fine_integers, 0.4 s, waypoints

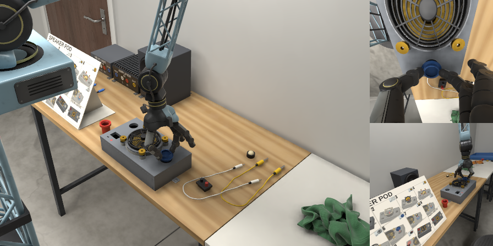R 463 -83 108, 3 -16 -99, 100 0 3, 35, tips 0 -30 176, 30 95 176, 0 28 178, -30 96 176. Base. Camera -168 -977 996, 51 64 -58, 78 -62 0
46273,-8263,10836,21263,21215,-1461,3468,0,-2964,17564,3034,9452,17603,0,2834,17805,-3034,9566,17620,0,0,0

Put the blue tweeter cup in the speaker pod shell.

46285,-8277,9634,21262,21220,-1457,1991,0,-1602,17169,3034,9460,17596,0,728,17090,-3034,9532,17635,1,1,-1
